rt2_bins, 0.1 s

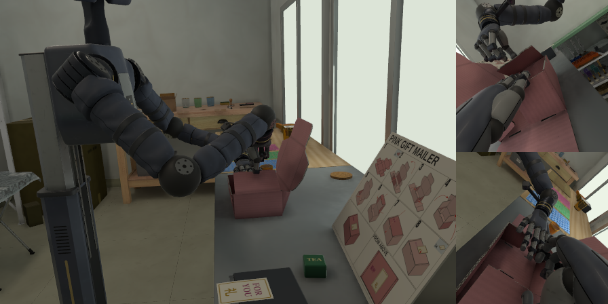R 488 -8 123, 0 8 -100, -3 100 8, 29, tips 16 17 107, 16 78 108, 6 44 74, -10 40 66, -21 39 59. L 466 134 14, 1 -55 -83, -14 82 -55, 28, tips 51 -105 74, 27 -144 97, 4 -153 102, -18 -145 98, -40 -122 86. Base. Camera 380 -1100 442, 3 97 -22, 100 -4 -6

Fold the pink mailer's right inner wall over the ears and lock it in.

0 129 128 132 128 128 128 177 128 128 128 128 128 128 128 128 128 128 128 128 128 128 128 128 128 128 128 128 128 178 128 128 128 128 128 128 128 128 128 128 128 128 128 128 128 128 128 128
